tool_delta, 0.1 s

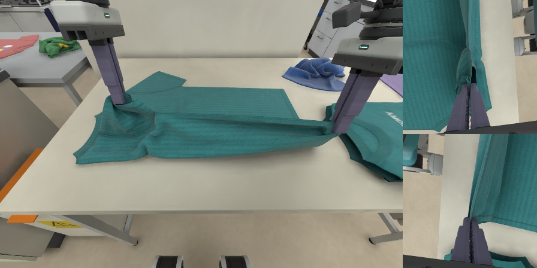R 300 246 239, 0 95 -30, 3 30 95, 3. L -190 217 305, 1 97 -24, 2 -24 -97, 4. Base. Head 0 49. Camera 1180, 0 75 66, 100 0 0

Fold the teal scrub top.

R499484498496500500501 L496523492499500500502 B500500500
